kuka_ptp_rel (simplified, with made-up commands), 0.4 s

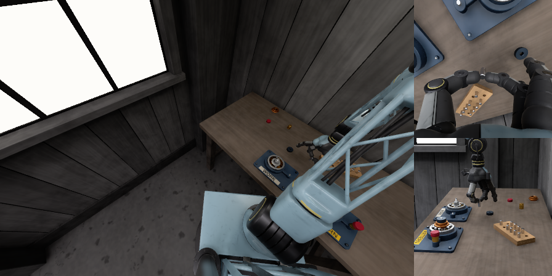R joints 39 26 -5 123 3 30 -60, 441 -370 967, 0 -1 -100, 98 22 -1, 7, tips 0 -17 157, 30 95 176, 0 13 159, -30 95 176. Torso joints 547. Base. Camera 13 210 1689, 58 5 -81, 9 -100 0

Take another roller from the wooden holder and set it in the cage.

PTP_REL {A1 -8.83, A2 -4.85, A3 -0.75, A4 8.43, A5 0.55, A6 -3.50, A7 11.88}
GRIP(0.0)
